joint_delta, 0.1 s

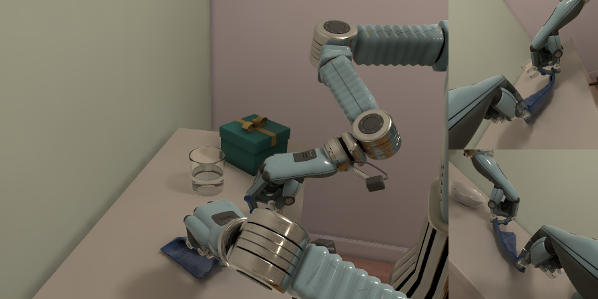R joints 107 3 -91 108 -146 90 -67, 399 263 70, 11 5 -99, 91 39 12, 0, tips 18 76 127, 18 93 127, 7 70 78, -10 64 58, -22 62 51. L joints -1 49 39 104 95 -82 -47, 428 399 70, 9 -8 -99, -75 65 -12, 0, tips 18 -74 126, 19 -90 126, 7 -67 79, -9 -62 60, -21 -62 53. Torso joints 302. Camera 204 830 513, 40 -79 -46, -89 -45 0

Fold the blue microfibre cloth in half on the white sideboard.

R517531514509507467470501t500517493i504481493m500499496r500500500l501500501 L501511514511500503534501t501483493i504518493m501501497r499498498l500499498
